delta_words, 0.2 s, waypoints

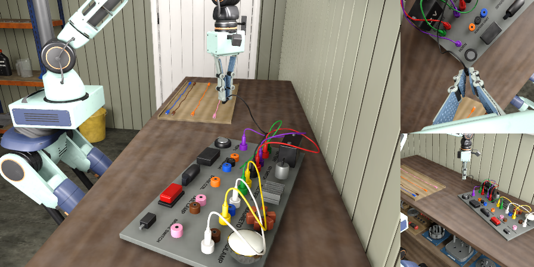R 77 272 918, 2 100 -2, -85 1 -52, 10. Base. Camera 446, 0 40 91, 100 0 0

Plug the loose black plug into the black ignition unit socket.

R right 1 up 3 near 41 tipnear 10 cw 2 tipright 6 close 10 B500500500
